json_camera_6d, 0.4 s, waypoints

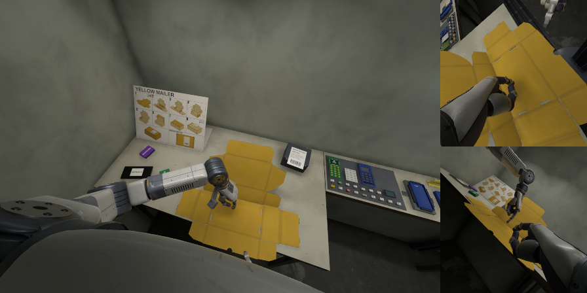R 114 444 607, -10 6 99, -15 -99 4, 0, tips 33 78 95, 29 110 121, 5 40 64, -10 37 58, -22 38 55. L 3 233 734, -39 52 76, -91 -36 -22, 0, tips 32 -78 95, 29 -110 122, 5 -40 64, -10 -38 58, -22 -38 54. Head 18 52. Camera 1642, 0 -61 -79
{"right": {"position": [0.114, 0.444, 0.607], "rotation": [-0.983, 0.143, -0.112, -0.148, -0.988, 0.039], "gripper": 0.000, "thumb": [0.033, 0.078, 0.095], "index": [0.029, 0.110, 0.121], "middle": [0.005, 0.040, 0.064], "ring": [-0.010, 0.037, 0.058], "little": [-0.022, 0.038, 0.055]}, "left": {"position": [0.003, 0.233, 0.734], "rotation": [-0.161, 0.775, -0.611, -0.908, -0.359, -0.216], "gripper": 0.000, "thumb": [0.032, -0.078, 0.095], "index": [0.029, -0.110, 0.122], "middle": [0.005, -0.040, 0.064], "ring": [-0.010, -0.038, 0.058], "little": [-0.022, -0.038, 0.054]}, "head": [0.315, 0.909]}

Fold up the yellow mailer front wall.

{"right": {"position": [0.100, 0.474, 0.622], "rotation": [-0.990, 0.115, -0.086, -0.113, -0.993, -0.027], "gripper": 0.000, "thumb": [0.033, 0.078, 0.094], "index": [0.029, 0.111, 0.121], "middle": [0.005, 0.040, 0.065], "ring": [-0.010, 0.037, 0.059], "little": [-0.022, 0.037, 0.055]}, "left": {"position": [0.003, 0.247, 0.752], "rotation": [-0.162, 0.775, -0.611, -0.908, -0.359, -0.216], "gripper": 0.000, "thumb": [0.032, -0.078, 0.095], "index": [0.029, -0.110, 0.122], "middle": [0.005, -0.040, 0.064], "ring": [-0.010, -0.038, 0.058], "little": [-0.022, -0.038, 0.054]}, "head": [0.316, 0.908]}
